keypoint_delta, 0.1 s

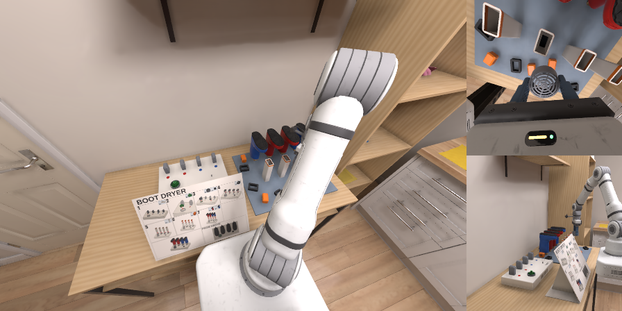R 331 594 517, 1 100 0, 73 0 69, 57. Base. Head -17 47. Camera 792, 0 73 68, 100 0 0

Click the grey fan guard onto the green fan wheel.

R446493496506500511491501489 B500500500
